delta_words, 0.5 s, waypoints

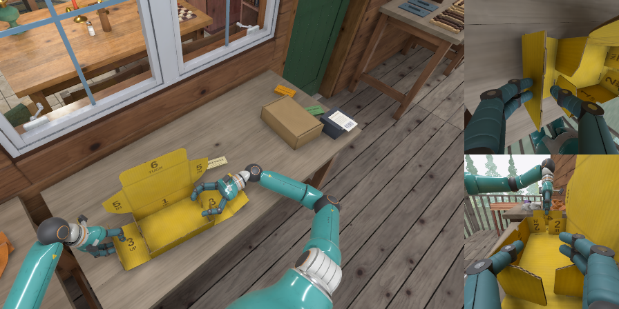R -77 916 490, -83 8 -55, -55 -7 83, 56, tips 0 -38 145, 12 35 146, -12 36 147. L -337 925 348, 37 90 22, 77 -43 46, 27, tips 0 22 145, 12 -22 147, -12 -22 146. Base. Camera 1006, 3 79 62, 100 -4 0

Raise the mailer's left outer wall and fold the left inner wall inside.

R down 11 tipaway 1 tipleft 1 open 1t500499501i500500500m500499499 L left 5 down 8 near 3 tipnear 3 tipleft 4 close 10t500490500i500501499m500501501 B500500500
